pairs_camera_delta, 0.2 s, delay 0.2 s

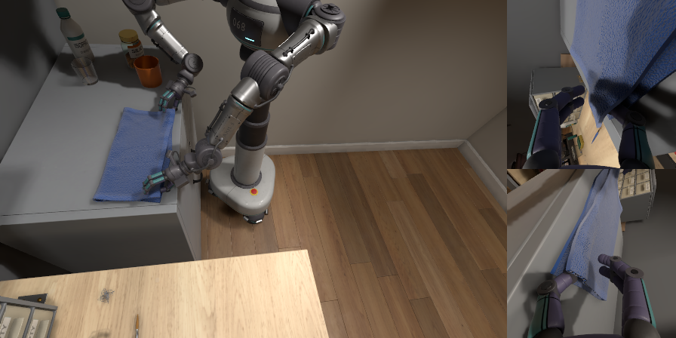R -275 -181 763, -45 88 -15, -17 -25 -95, 15, tips 0 -14 96, 8 13 97, -8 13 97. L -255 53 605, -85 53 6, 29 37 88, 15, tips 0 13 96, 8 -13 96, -8 -13 97. Camera 1480, 10 -56 -82

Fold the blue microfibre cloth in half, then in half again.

R: position x=+32 y=-8 z=-3 rotation rx=+0.0 ry=+2.1 rz=+0.3 grip=+16 thumb thumb_x=+0 thumb_y=-9 thumb_z=+0 index index_x=+0 index_y=+10 index_z=+0 middle middle_x=+0 middle_y=+9 middle_z=+0 | L: position x=+39 y=-9 z=+3 rotation rx=-0.3 ry=-0.1 rz=+0.6 grip=+16 thumb thumb_x=+0 thumb_y=+9 thumb_z=+0 index index_x=+0 index_y=-9 index_z=+0 middle middle_x=+0 middle_y=-10 middle_z=+0
